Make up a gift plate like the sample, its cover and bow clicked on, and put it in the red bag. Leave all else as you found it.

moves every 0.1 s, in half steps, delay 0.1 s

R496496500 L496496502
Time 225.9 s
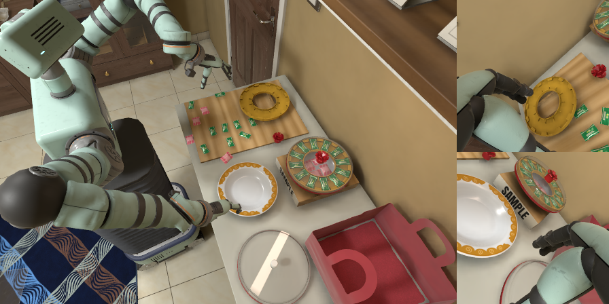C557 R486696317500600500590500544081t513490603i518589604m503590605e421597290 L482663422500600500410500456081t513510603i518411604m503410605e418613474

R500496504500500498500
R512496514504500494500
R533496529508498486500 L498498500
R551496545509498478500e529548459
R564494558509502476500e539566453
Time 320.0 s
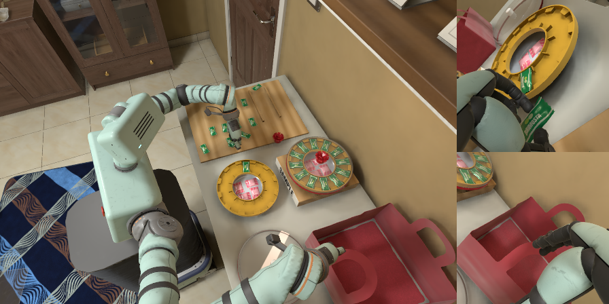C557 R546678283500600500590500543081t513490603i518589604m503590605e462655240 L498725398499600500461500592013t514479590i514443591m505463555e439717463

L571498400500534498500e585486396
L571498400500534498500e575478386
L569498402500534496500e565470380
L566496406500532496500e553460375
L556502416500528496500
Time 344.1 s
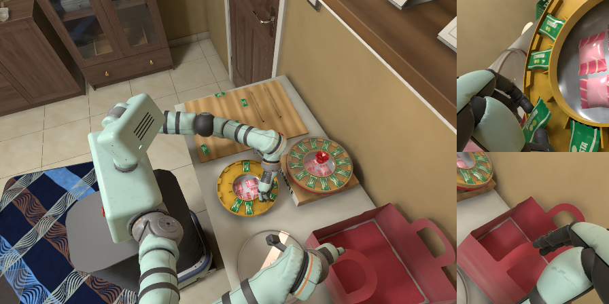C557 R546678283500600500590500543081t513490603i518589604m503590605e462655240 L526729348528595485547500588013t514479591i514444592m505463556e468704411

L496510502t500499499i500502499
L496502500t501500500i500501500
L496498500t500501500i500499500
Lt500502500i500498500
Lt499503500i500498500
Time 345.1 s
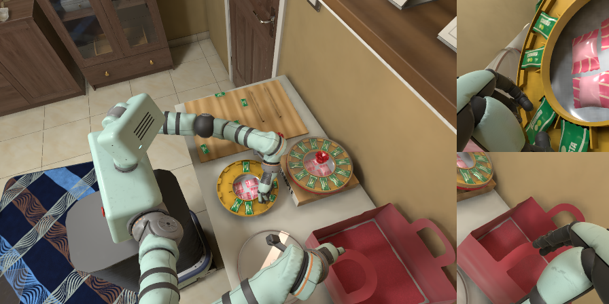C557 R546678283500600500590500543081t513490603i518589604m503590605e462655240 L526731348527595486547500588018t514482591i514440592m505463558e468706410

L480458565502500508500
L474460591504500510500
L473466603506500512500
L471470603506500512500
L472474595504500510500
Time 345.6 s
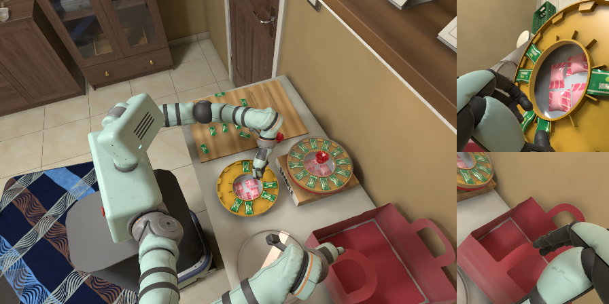C557 R546678283500600500590500543081t513490603i518589604m503590605e462655240 L520722370519598490547500588017t514481591i514440591m505463562e466703425

L476478583504500510500m500500501
L483484556502500508500
L491490526502500504500
hold
hold
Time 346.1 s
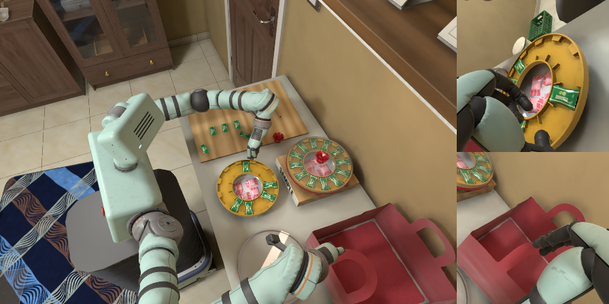C557 R546678283500600500590500543081t513490603i518589604m503590605e462655240 L516718385514599492547501588016t514481591i514440591m505463563e462699437

hold
R496498502 L498500502
Re506496498 Le498496494
R498498502e506488496 Le496490490
Re506482494 L496498500e492486486
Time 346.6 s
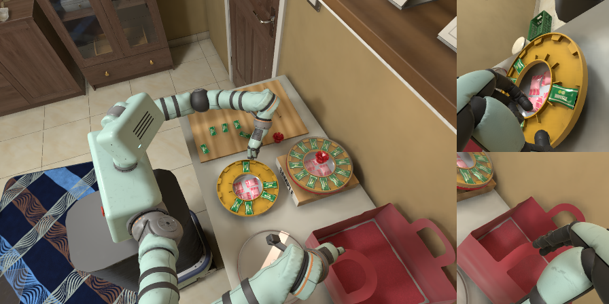C557 R546678283500600500590500543081t513490603i518589604m503590605e462654240 L516719385513599492547501588016t514481591i514440591m505463563e462699437

R496500500e506480492 Le490484484
Re506476490 Le487480480
Re506472490 Le487478476
Re508470490 Le487474476
Re508472490 Le487472476
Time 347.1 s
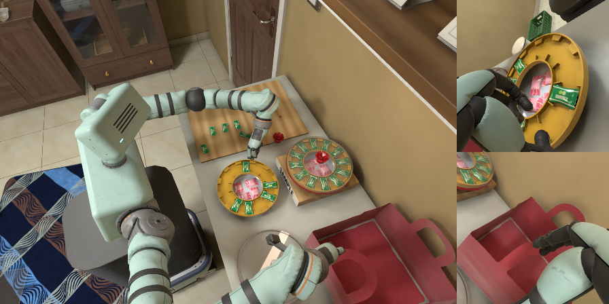C557 R546678283500600500590500543081t513490603i518589604m503590605e461647238 L516719385513599492547501588016t514481591i514440591m505463563e459694433

Re508472492 Le487472474
R496498500e508474492 L496498500e489474474
R496496500e508480494 L496496500e491474478
Re508484496 Le493478480
R498496502e506488498 L498496502e496482482
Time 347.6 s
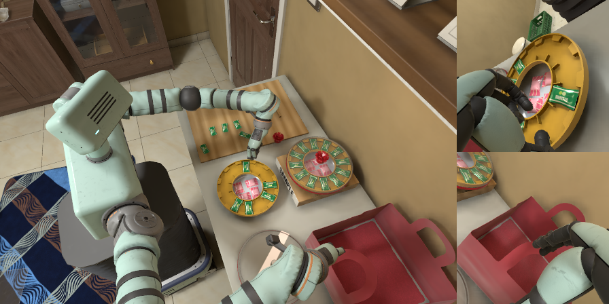C557 R546678283500600500590500543081t513490603i518589604m503590605e461639235 L516719385513599492547501588016t514481591i514440591m505463563e455686428

R498494502e506492498 L498494502e498486486
Le500492492
hold
L496496500
R496494500
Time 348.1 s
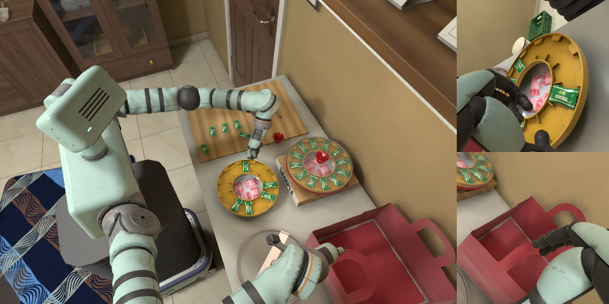C557 R546678283500600500590500543081t513490603i518589604m503590605e462636235 L516719385513599492547501588016t514481591i514440591m505463563e454684426

hold
Lt500501499
L491502520500500502500t499504499i499496500
L483512552502498506500
L476520581504498508500
L473526599504500510500
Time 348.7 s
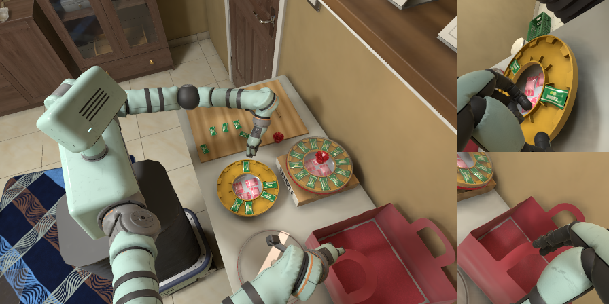C557 R546678282500600500590500543081t513490603i518589604m503590605e461636235 L515720390511599493546501589020t513483590i514437591m505463563e453685429

L471528603504500512500
L471528599504500512500
L474530585504500510500
L480534567504500508500
L485526542
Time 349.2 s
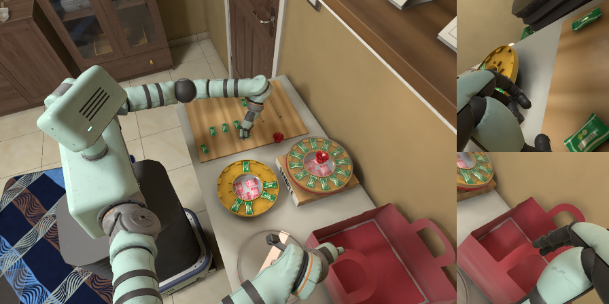C557 R546678283500600500590500543081t513490603i518589604m503590605e461636235 L508729417501600496546503589022t513484590i513436591m505463563e448687438

L492510516502500502500
hold
hold
hold
hold
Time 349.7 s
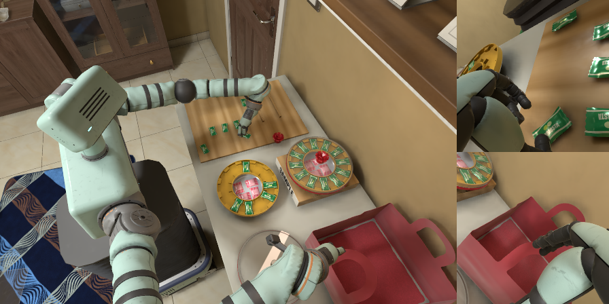C557 R546678283500600500590500543081t513490603i518589604m503590605e461636235 L506733422499600498546503589022t513484590i513436591m505463563e448687438

L496516502500498500500
L494534500
L494532500502498500500
L496522500t500498500i500503500
L496510500t501496500i501505500
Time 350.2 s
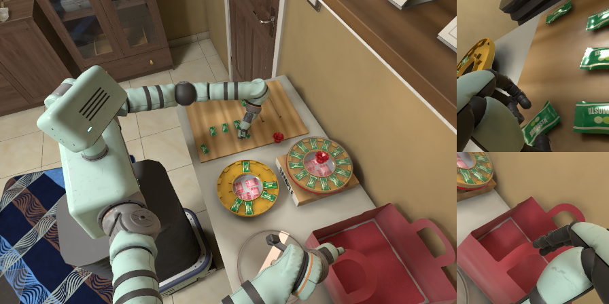C557 R546678283500600500590500543081t513490603i518589604m503590605e461636235 L506739423498600498545502589022t513484590i513436591m505463563e448690437

L496500500
Lt501496500i501505500
Li500505500
hold
Lt500502500i499500500
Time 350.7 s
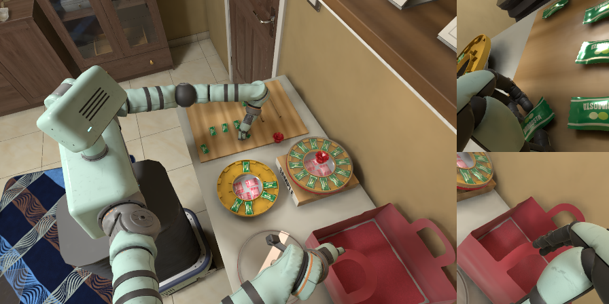C557 R546678283500600500590500543081t513490603i518589604m503590605e461636235 L506741422499600499544502590015t514480590i514442591m505463563e448690436

Lt500500499i500502499m500500498
L496494500t500498499m500500497
L498474498500492498500t500496499i500504499
L500452488500482498500m500500497
L509452458500472500500t500497500m500500497
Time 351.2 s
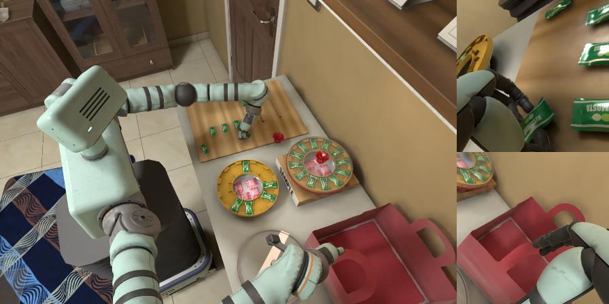C557 R546678283500600500590500543081t513490603i518589604m503590605e461636235 L507739422499600499542501591014t514480590i514443591m505463560e448690438

L520460427500460500500i500504499
L529466403500450500500i501504499m500500497
L535470389500444498500
L537472385500442498500
L537472385500442498500m500500498e517494470
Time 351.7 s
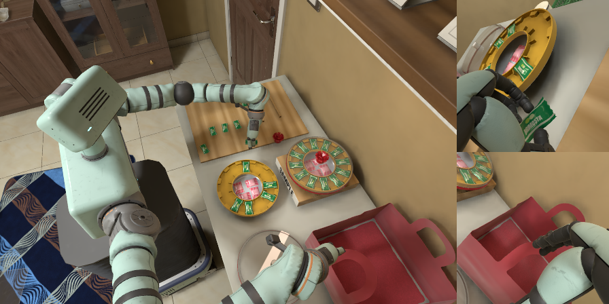C557 R546678283500600500590500543081t513490603i518589604m503590605e461636235 L513729401499600500503500600013t514479591i515444591m505463556e447691439

L535474389500444498500
L531480397498448498500
L524504417498456498500
L517524444500464498500
L507518472500480498500
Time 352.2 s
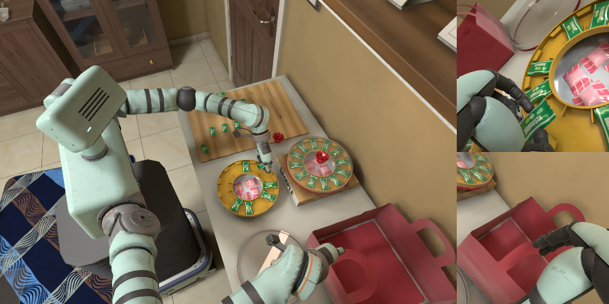C557 R546678283500600500590500543081t513490603i518589604m503590605e461636235 L523725373499600500455499589013t514479591i515444591m505463554e451690429

L500504492
L498498500
hold
L498498500
L498506500500498500500
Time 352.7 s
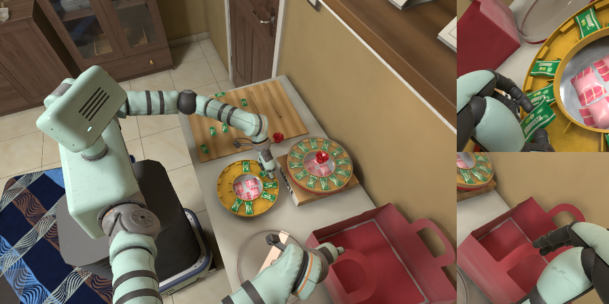C557 R546678283500600500590500543081t513490603i518589604m503590605e461636235 L524728369500600500447500585013t514479591i515444591m505463554e452691427

L498516500500496500500
L498518500
L498514502i500503499
Lt500499500i500501500
Lt500501500i500499500
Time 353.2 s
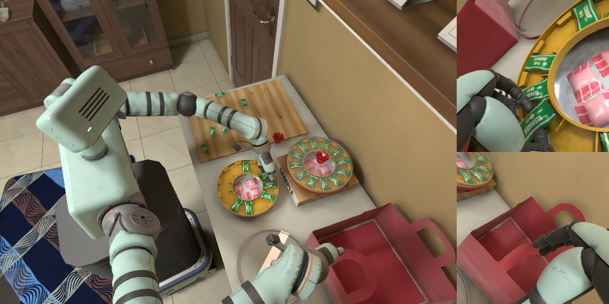C557 R546678283500600500590500543081t513490603i518589604m503590605e461636235 L525732369500600500446500584013t514479591i515444592m505463554e451693426

L496498500t500502500i500499500
Lt500503500i500498500
hold
L496494506t500502500i500498500
L491482532498494500500t499504500i499495500m500500503
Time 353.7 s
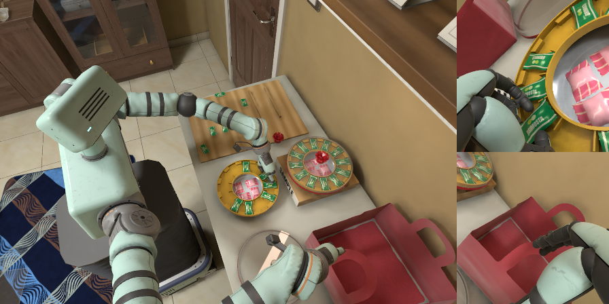C557 R546678283500600500590500543081t513490603i518589604m503590605e461636235 L525732369500600500446500584017t514482591i514441592m505463554e451693426

L486474564498486498500m500500505
L480480595500480498500t500502500m500500505
L477490617500476500500m500500505
L475498627498474500500
L475500627498474500500m500500503
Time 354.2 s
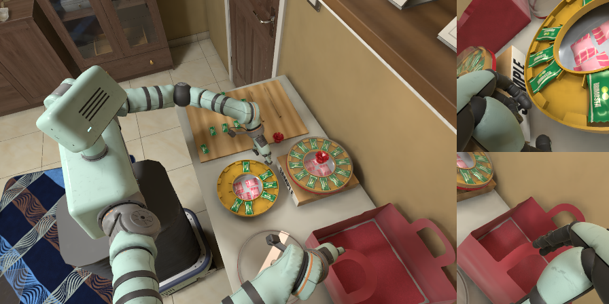C557 R546678283500600500590500543081t513490603i518589604m503590605e461636235 L521729389501600500434501575023t513485591i514436592m505463559e443694443

L475500627500474500500
L475500627500474500500
L475500627500474500500
L473500629500474500500
L473500629500474500500
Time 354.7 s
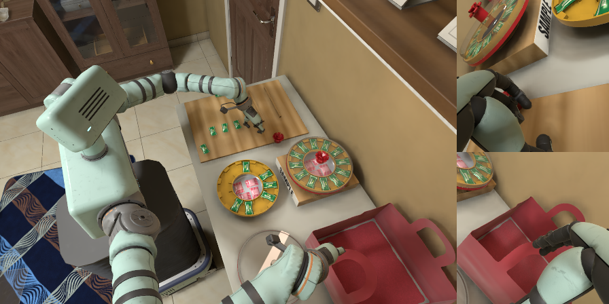C557 R546678283500600500590500543081t513490603i518589604m503590605e461636235 L515729425502600499417502556023t514485591i513436592m505463562e426694460

L475500627500474500500
L477500621502474500500
L477502613502476500500
L481512597500480500500
L486518574500484500500
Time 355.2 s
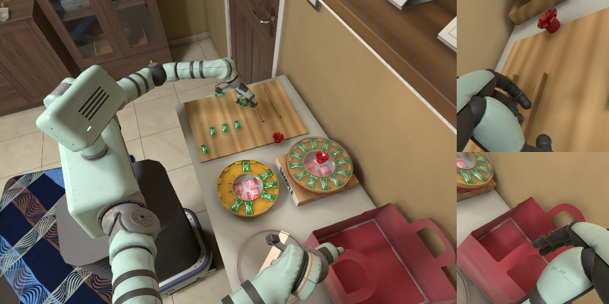C557 R546678283500600500590500543081t513490603i518589604m503590605e461636235 L508730459502600499406502534023t514485591i513436592m505463562e414692469

L491512540502490500500
L494502512
hold
hold
hold
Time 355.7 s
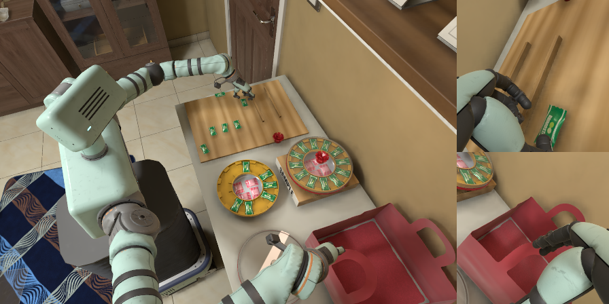C557 R546678283500600500590500543081t513490603i518589604m503590605e461636235 L507733469502600500404502527023t514485591i513436592m505463562e411693470

hold
L500516498500498498500
L500532496498496498500
L498532498
L498524500t500497500i500503500
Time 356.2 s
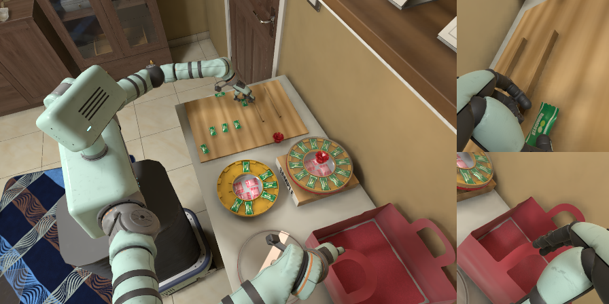C557 R546678283500600500590500543081t513490603i518589604m503590605e462636235 L507738469502600499403503525023t514485591i513436592m505463562e411695469

L498512500t500495500i500505500
Li501505500
Li501505500
Li501505500
Lt500502499i500501499
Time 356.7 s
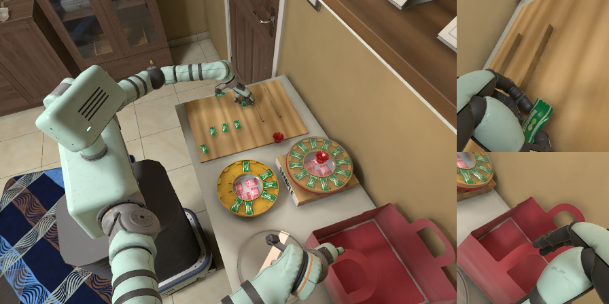C557 R546678283500600500590500543081t513490603i518589604m503590605e462636235 L507741469503600499403503525016t514481591i514441592m505463562e411696468

Lt500499499i500502499m500500499
Lt500498499i500503498m500500497
L498494498t500496499
L496480486500496500500i501504499m500500497
L493464468500492500500t501497499m500500497
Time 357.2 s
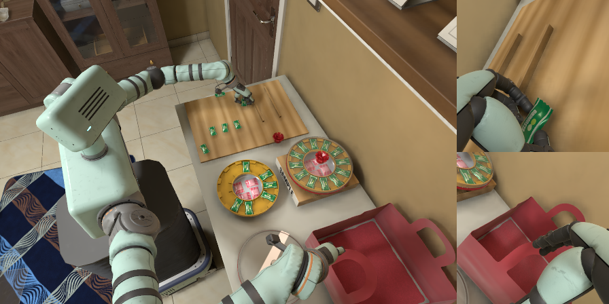C557 R546678283500600500590500543081t513490603i518589604m503590605e462636235 L507740468502600499403503524015t514480590i514443591m505463560e411696468

L490464438500488500500
L488474408500486500500i500504499m500500497
L485480388500482500500
L485482376500478502500
L485482372498478502500i501505499m500500498
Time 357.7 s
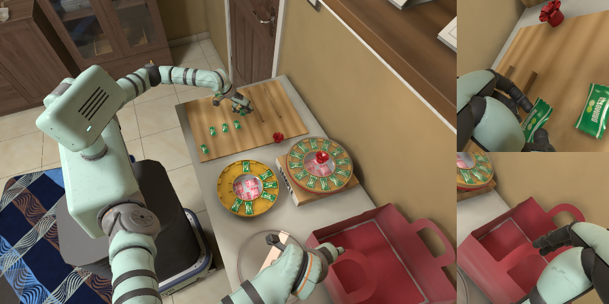C557 R546678283500600500590500543081t513490603i518589604m503590605e461636235 L504733445502600500401502510014t514479590i514443591m505463556e409694470

L485482372498478500500
L485482372498478500500
L483482372498478502500
L483482372498478502500
L483482374498478502500
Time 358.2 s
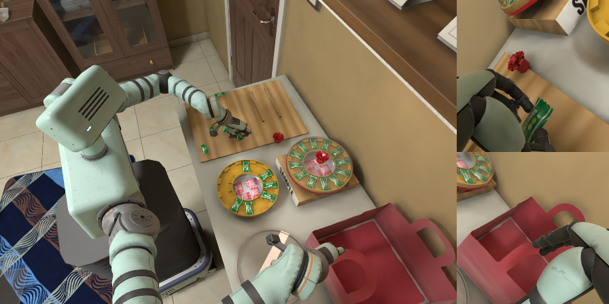C557 R546678283500600500590500543081t513490603i518589604m503590605e462636235 L500729409501600500401501489014t515479590i514443592m505463554e423696462

L485484380498478502500
L485486386500480500500
L485496402500484500500
L488504424498488500500
L491504460498492500500
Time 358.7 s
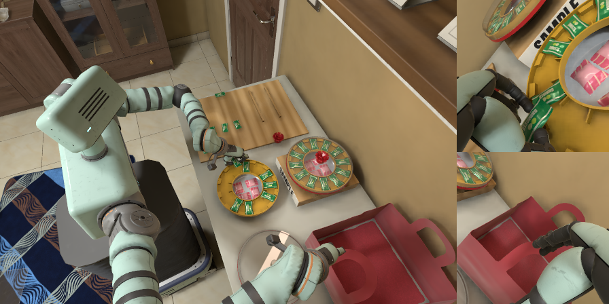C557 R546678282500600500590500543081t513490603i518589604m503590605e462636235 L497727378500600500404501472014t515479590i514443592m505463554e443696441

hold
hold
L498496502500500500500
hold
hold
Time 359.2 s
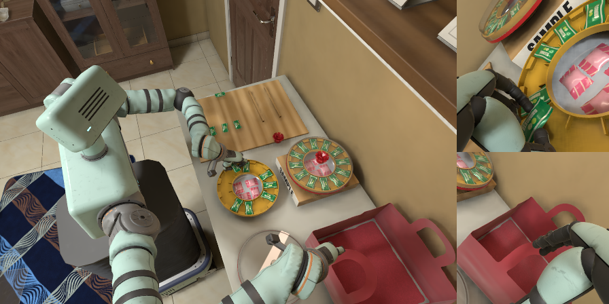C557 R546678283500600500590500543081t513490603i518589604m503590605e462636235 L496728375500600500405500469014t515479590i514443592m505463554e445697437

L496508500
L496516500500502500500
L496516502
L496514502t499499500i500504499
L496508500t500499500i500501500
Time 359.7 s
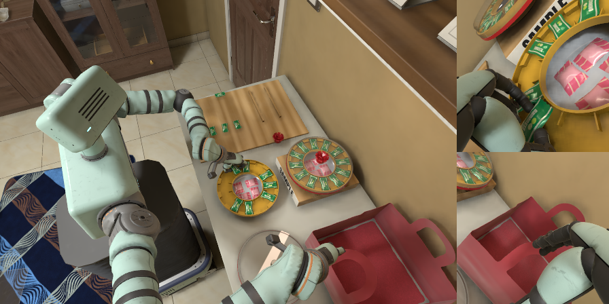C557 R546678283500600500590500543081t513490603i518589604m503590605e462636235 L496731375500600500405500470014t515479590i514443592m505463554e445698437

Lt500501500i500499500
Lt500502500i500499500
Li500499500
hold
L496494506t500502499i500498499
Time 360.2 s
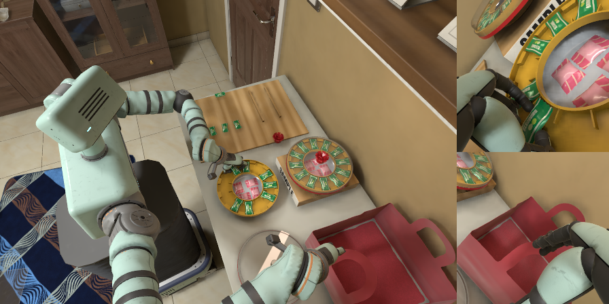C557 R546678283500600500590500543081t513490603i518589604m503590605e462636235 L496732375500600500405500470016t514481591i514441592m505463554e444699437

L485484530t499504499i499495499m500500503
L470476559t499504500m500500505
L458482589m500500505
L449494609t500501501i500499500m500500505
L443500618
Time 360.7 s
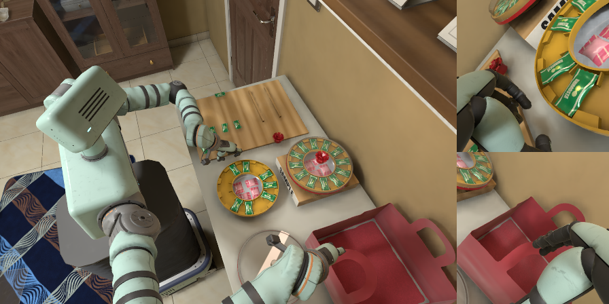C557 R546678283500600500590500543081t513490603i518589604m503590605e462636235 L489729390501600500405501470023t513485590i513436591m505463559e437698448

L443502618502500498500m500500503
L445502615
L449504607
L456514589
L466520569
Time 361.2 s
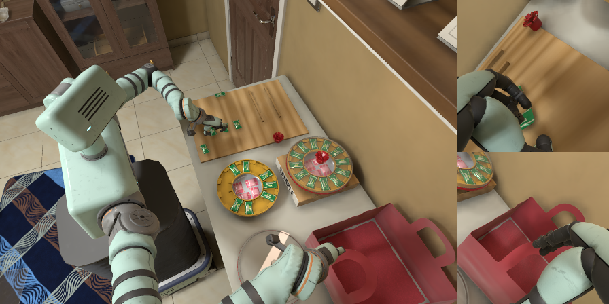C557 R546678283500600500590500543081t513490603i518589604m503590605e462636235 L475731421502600500404502471023t514485591i513436591m505463562e407694471

L481512539
L494502512
hold
hold
hold
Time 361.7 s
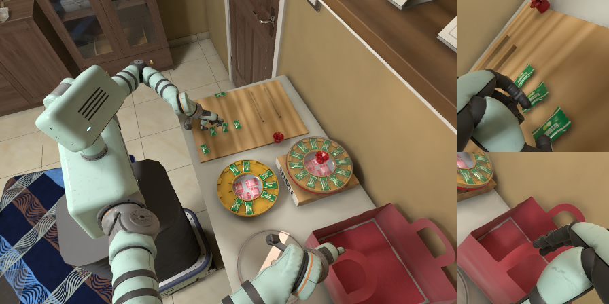C557 R546678283500600500590500543081t513490603i518589604m503590605e462636235 L472733428502600501404502470023t514485591i513436591m505463562e396692475

hold
L496518500500498498500
L496536500
L498534500
L498522502t500497500i500503500
L498510500t500495500i500505500
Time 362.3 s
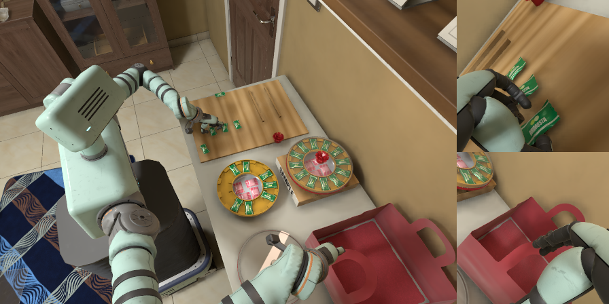C557 R546678283500600500590500543081t513490603i518589604m503590605e462636235 L472739428502600501405502470023t514485591i513436591m505463562e395696474

hold
L498500500i501505500
Lt501498500i501505500
Lt501498500i501505500
Lt501497500i501505500
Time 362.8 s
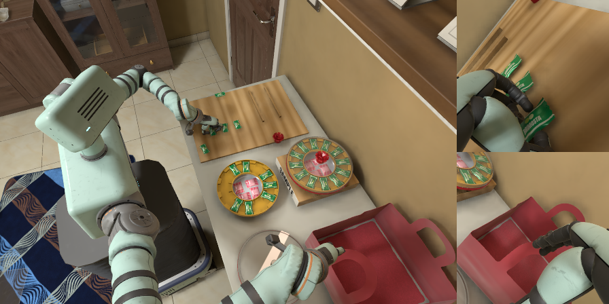C557 R546678283500600500590500543081t513490603i518589604m503590605e462636235 L472741428502600501405502470016t514481590i514442591m505463562e394697473

Lt500500499i500501500
Lt500498499i500503499m500500497
hold
L498494500t500496500i500504499
L498476498500506500500m500500497
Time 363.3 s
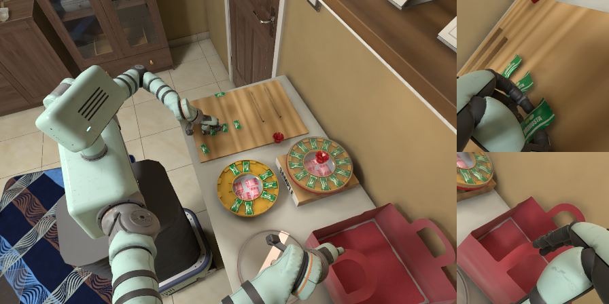C557 R546678283500600500590500543081t513490603i518589604m503590605e462636235 L472741428502600501405502470014t514480590i514444591m505463560e394697473

L500456488500516500500
L507456458500526500500
L514464426500536500500t500497498m500500497
L521472401500544500500
L525478387500550500500
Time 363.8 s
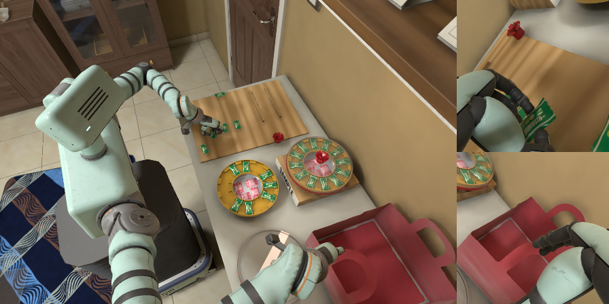C557 R546678283500600500590500543081t513490603i518589604m503590605e462636235 L474732416502600500400502493013t514479591i514444592m505463556e401694473

L523482381500552500500
L523480379498552502500
L523480381498552502500
L523480381498552500500
L523480381498552500500
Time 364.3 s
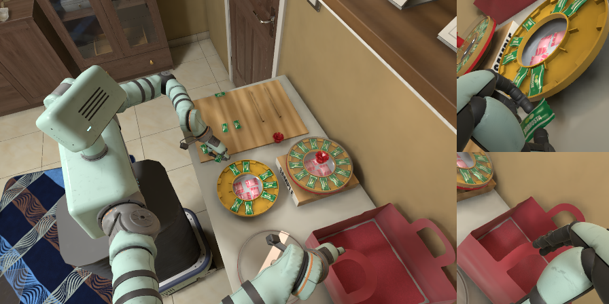C557 R546678283500600500590500543081t513490603i518589604m503590605e462636235 L482727383501600500409501541013t514479590i514444592m505463555e425697460

L523480381498552500500
L523482385498550500500
L521490395500546500500e554502419
L516508418498540498500
L509526444498532498500
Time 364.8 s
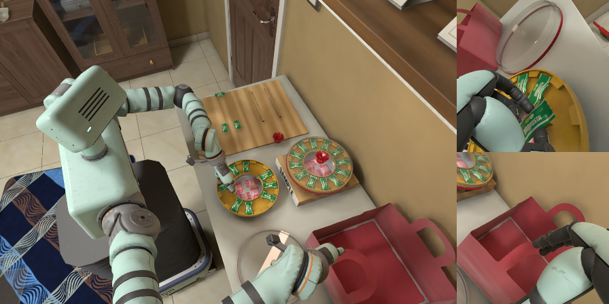C557 R546678283500600500590500543081t513490603i518589604m503590605e462636235 L488724352500600500438499578013t514479590i514444592m505463555e445694439

L503520474498518500500
hold
hold
hold
L496508500500496498500
